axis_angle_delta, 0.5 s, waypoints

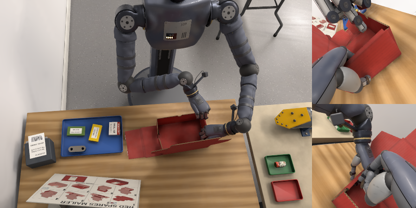R 457 107 120, 27 17 -95, 85 42 32, 0, tips 21 44 80, 17 48 125, 6 43 75, -10 40 66, -22 39 60. L 526 121 28, -2 -18 -98, 11 98 -18, 4, tips 16 -39 123, 22 -59 125, 4 -57 124, -12 -58 121, -27 -55 109. Base. Camera 923 -246 1383, -40 9 -91, 14 99 4

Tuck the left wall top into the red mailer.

right position: 0.1 0.2 -3.8; rotation: -0.89 0.16 0.42 0.7; thumb: 0.1 0.1 0.1; index: 0.0 0.0 0.0; middle: 0.0 0.0 0.0; ring: 0.0 -0.1 0.1; little: 0.0 0.0 0.0
left position: 0.0 0.0 0.0; rotation: -0.92 0.06 0.38 0.1; gripper: 0.1; thumb: 0.1 -1.0 -0.3; index: -0.1 0.9 -0.3; middle: 0.0 0.8 -0.4; ring: 0.0 0.0 0.0; little: 0.0 0.0 0.0
base: 0.0 0.0 0.0
